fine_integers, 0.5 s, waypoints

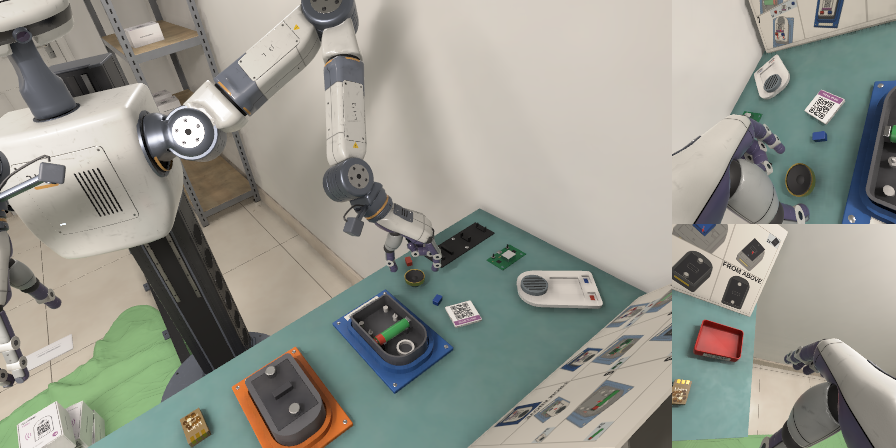R 449 36 268, 0 0 -100, 100 0 0, 96, tips 15 -12 123, 21 106 124, 4 106 125, -13 107 122, -28 104 102. L 261 576 48, 0 0 -100, -31 -95 0, 43, tips 15 -7 124, 15 -86 126, 7 -44 74, -10 -40 66, -21 -39 60. Base. Camera 864 425 631, -81 2 -59, 15 97 -17
44942,3584,26763,-22208,-22212,1,9600,1495,-1202,12307,2111,10563,12425,395,10632,12533,-1254,10667,12163,-2814,10435,10223,26139,57558,4843,31000,-4949,-8,4278,1496,-717,12426,1486,-8601,12557,666,-4389,7366,-956,-4001,6606,-2093,-3873,5994,0,0,0

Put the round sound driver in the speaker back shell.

44975,3565,26741,-22212,-22213,3,9600,1492,-1200,12307,2112,10562,12425,393,10631,12533,-1256,10666,12164,-2815,10434,10224,26138,57558,4343,31000,-4949,-8,4259,1500,-818,12385,1489,-8621,12557,664,-4394,7330,-961,-4013,6546,-2069,-3864,5997,-12,-15,3
